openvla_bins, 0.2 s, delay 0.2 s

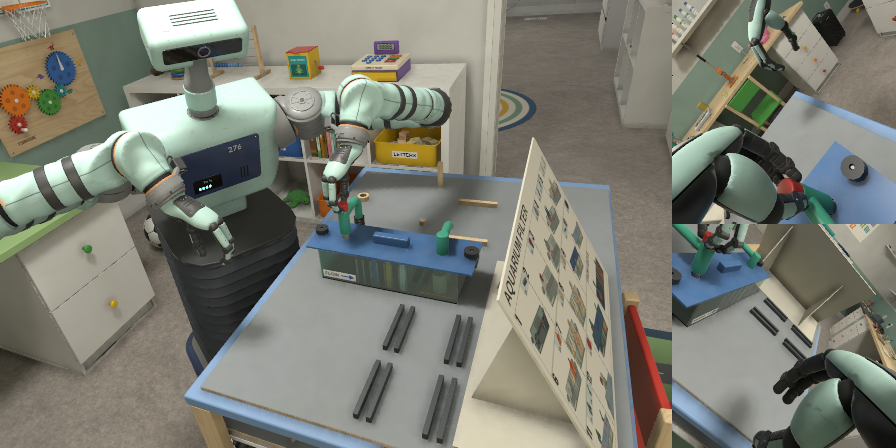R -207 51 809, 11 84 53, 88 17 -45, 37, tips 12 14 104, 20 64 105, 5 64 105. L 8 -37 911, 13 86 49, 50 -49 71, 11, tips 13 -26 104, 20 -47 105, 4 -52 106. Base. Camera 1364, -11 -84 -52

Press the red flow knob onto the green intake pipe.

128 128 128 128 128 128 117 128 128 128 128 128 128 128 128 128 128 130 129 128 132 130 0 128 128 128 128 128 128 128 128 128 128 128 128
